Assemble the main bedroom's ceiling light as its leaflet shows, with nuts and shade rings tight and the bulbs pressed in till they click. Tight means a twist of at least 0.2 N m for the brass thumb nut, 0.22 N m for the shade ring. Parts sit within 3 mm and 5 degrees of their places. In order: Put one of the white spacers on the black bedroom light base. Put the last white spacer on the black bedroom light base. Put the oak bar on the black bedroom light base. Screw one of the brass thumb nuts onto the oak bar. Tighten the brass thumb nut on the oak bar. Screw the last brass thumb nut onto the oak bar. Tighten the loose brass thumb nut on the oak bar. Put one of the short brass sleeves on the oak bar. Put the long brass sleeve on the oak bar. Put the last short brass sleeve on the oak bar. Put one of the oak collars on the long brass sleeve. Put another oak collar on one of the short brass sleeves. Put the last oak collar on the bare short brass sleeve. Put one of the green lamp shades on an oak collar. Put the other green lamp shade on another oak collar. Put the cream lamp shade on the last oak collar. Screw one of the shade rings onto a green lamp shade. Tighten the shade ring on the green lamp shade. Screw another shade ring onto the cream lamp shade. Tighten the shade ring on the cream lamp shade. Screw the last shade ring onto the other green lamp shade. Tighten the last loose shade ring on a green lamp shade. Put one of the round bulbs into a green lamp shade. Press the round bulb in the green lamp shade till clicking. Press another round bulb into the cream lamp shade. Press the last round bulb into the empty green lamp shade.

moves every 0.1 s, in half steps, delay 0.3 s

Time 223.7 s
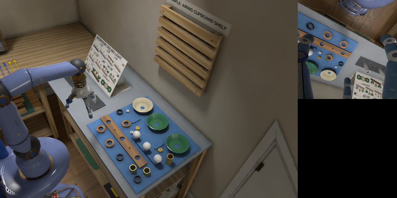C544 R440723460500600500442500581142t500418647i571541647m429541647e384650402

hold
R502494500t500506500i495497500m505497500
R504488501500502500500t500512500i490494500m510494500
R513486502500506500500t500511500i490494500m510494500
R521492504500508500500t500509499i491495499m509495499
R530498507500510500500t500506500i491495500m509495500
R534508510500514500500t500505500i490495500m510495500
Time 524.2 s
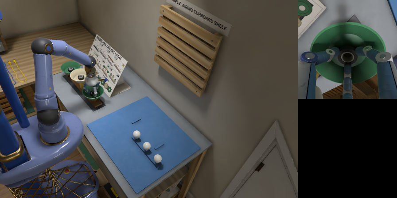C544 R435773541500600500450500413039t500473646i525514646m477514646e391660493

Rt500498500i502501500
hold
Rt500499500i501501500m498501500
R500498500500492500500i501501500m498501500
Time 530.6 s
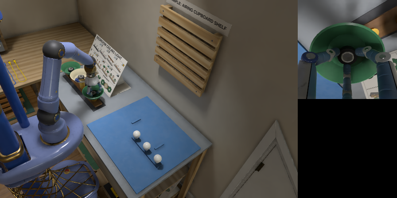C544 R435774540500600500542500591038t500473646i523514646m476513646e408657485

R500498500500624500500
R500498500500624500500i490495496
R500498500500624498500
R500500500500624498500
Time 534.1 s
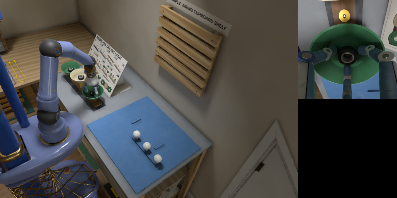C544 R435774540500600500598500521050t500467646i529517646m471516646e403658487

R500500500498378500500
R500500500498378500500
R500500500500378500500
R500498500500378500500
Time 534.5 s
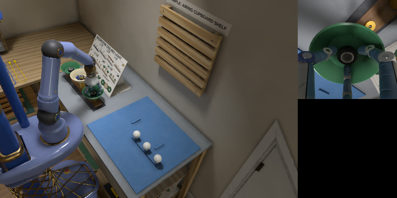C544 R435774540501600500546500589050t500467646i529517646m471516646e406657486

R500498500500378500500
R502500500498378500500
R500500500498378500500
R500500500500380500500
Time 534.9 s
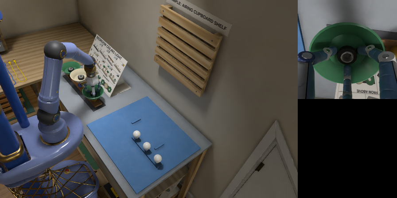C544 R435774540501600499460501592050t500467646i529517646m471516646e409657484

R500500500500378500500e509500494
R500500498500378500500
R500500500500378500500
R500498500500380500500t500504500i496498500m504498500
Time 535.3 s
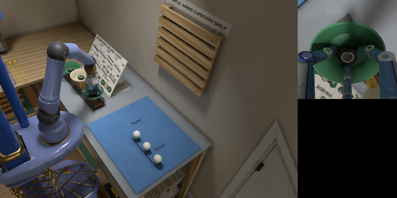C544 R435774540501600499404501528050t500467646i529517646m471516646e413658483

R500498500500378500500
R500500500500406500500t500504500i496498500m504498500
R500500500500452500500i497498499m503498499
R500500500t500508498i490494496m510494496
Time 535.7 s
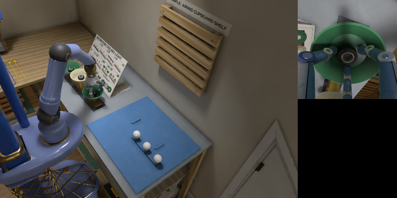C544 R435774540501600499418500443047t500469646i527516646m473516646e416658482

Rt500514494i481489491m519489491
Rt500518492i476486488m524487488
Ri478487489m522488489
Rt500516494
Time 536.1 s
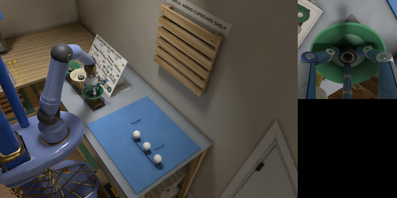C544 R435774540501600499440500420040t500472646i525515646m476514646e418658481

R500498500500526500500
R500498500500574500500t500515494m521488490
R500498500500608500500i479488490m520488490
R500498500500622500500t500514495i480489491m519489491
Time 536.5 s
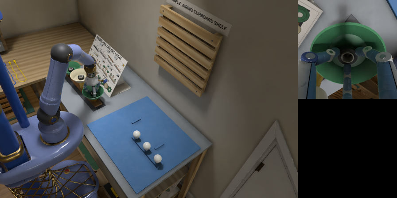C544 R435774540501600499439500421037t500474645i524514646m477513645e418658481

R502498500500624500500i481490491m518490491
R500498500500624500500t500513495
R500500500500622500500i482490492m517490492
R500500500500622500500t500512495i483491492m516491492
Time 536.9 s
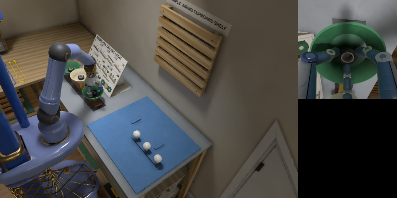C544 R435774540501600499401500486037t500474646i524514646m477513646e415658482

R500498500500622500500i483491493m516491493
R500500500500622500500t500511495i484491493
R500500500502624500500t500512495i483491493
R500498500502624500500e477498508
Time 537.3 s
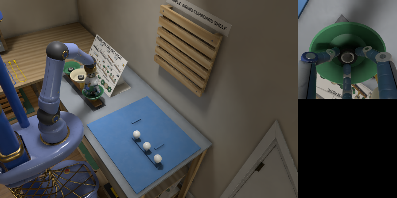C544 R435774540501600499426501568038t500473646i524514646m477513646e412658484

R500498500500622500500t500515494i480490491m519490491
R500500500500622500500t500516494i479489490m520489490
R500500500500622500500
R500498500500622500500t500515494m520490490
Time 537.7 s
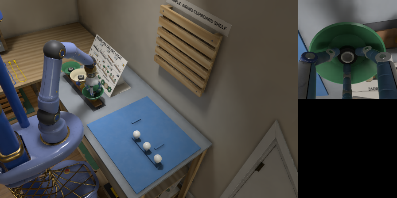C544 R435774540500600499506501600038t500473646i524514646m477513646e408657485

R500498500500624500500t500514494i481490491m520490491
R500500500502622500500
R500500500500622500500i482490492m519491492
R500500500500624500500
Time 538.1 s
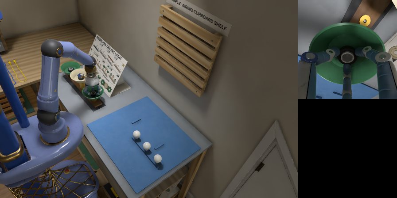C544 R435774540500600499581501558037t500473646i523514646m477512646e405658487

R500500500500622498500
R500500500500622498500
R500500500500622500500t500513495
R500500500500622500500
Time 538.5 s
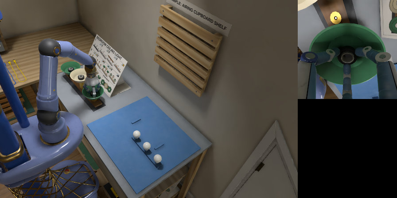C544 R435774540500600499599500484037t500473645i523514646m476513646e402658489

R500500500500622500500e472506513
R500500500500624500500m518491491
R500500500500622498500t500512495i482490492m518491492
R500500500500622498500
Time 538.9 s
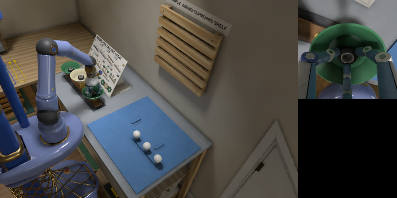C544 R435774540500600499540499408037t500473645i523514646m477513646e398659491

R500500500500596500500t500506498i491495497m509495497e470510516
R500500500500548500500t500501500i499500500m500500501
R500500500500512500500t500499500i501501500m499501500
Rt500499500i501501500m499501500
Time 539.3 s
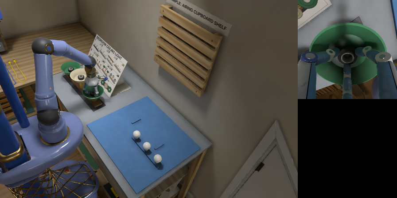C544 R435774541501600500464500407037t500473645i523514646m477513646e392660494

Rt500498499i501501499m498501499
Rt500498500i502501500m498501500
Rt500498500i502501500m498501500
Rm498501500
R502498500500478500500t500498500m498501500
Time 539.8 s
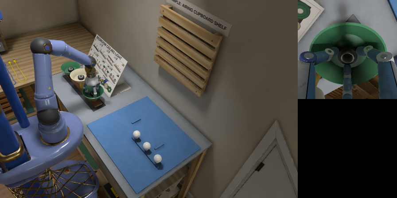C544 R435774541500600500445500416044t500470645i526515646m474515646e390661495

R500500500500440500500i501501500
R500500500500412500500t500498501
R500500500500400500500i501501501
R500498500500398500500m499501501
R500500498500400500500
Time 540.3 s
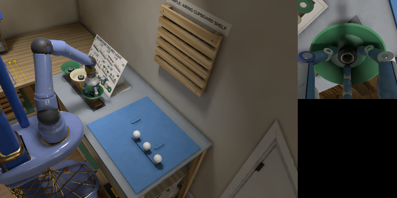C544 R435774541500600500463500407048t500468646i528516646m472516646e391661494

R500500500500400500500
R502500500500400500500
R502500500500398500500
R500500498500398502500
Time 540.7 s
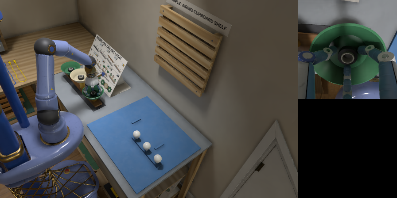C544 R435774540500600499534499406050t500467647i529517647m471517647e396659492

R500498500500422502500t500505500i495497500m505497500
R500498500500460500500
R500500500t500505500i495497500m505497500
Rt500505500i495497500m505497500
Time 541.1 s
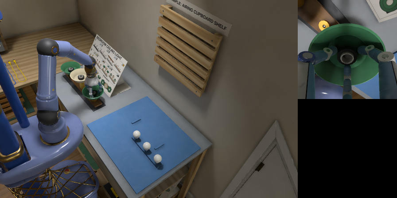C544 R435774540500600499588499453051t500467647i529517647m471517647e400658490

Rt500507497i491494496m509495496
Rt500520491i475485486m525485486
Rt500531483i463478473m537478473
Rt500531483i463478472m538478472
